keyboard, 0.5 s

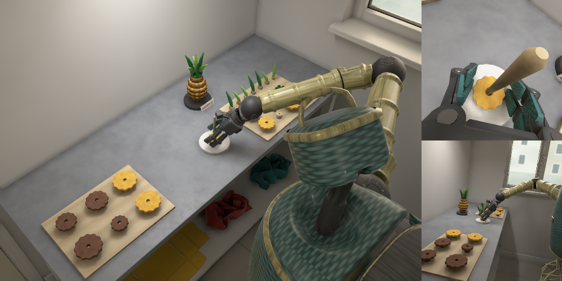R 0 1167 1118, -64 76 11, 18 1 98, 64. Base. Camera 1997, 0 73 68, 100 1 0

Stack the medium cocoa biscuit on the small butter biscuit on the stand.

> a1 r13 z25
